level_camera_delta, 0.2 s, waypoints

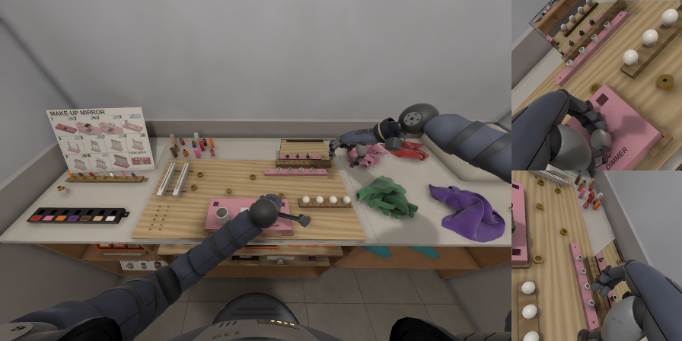R 306 420 429, 0 100 0, -77 0 64, 54, tips 15 13 124, 23 82 126, 6 81 125, -10 41 66, -21 39 59. L 69 585 299, 4 100 -2, -26 -1 -96, 19, tips 15 -30 124, 24 -63 125, 6 -65 125, -10 -43 56, -22 -42 51. Base. Head 0 48. Camera 1455, 0 74 67, 100 0 0

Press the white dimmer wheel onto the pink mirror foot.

R500500500500500500499t500500500m500500500r500500500l500500500 L500502500500500500485t501492498i499503499m500505498r500500500l501500500
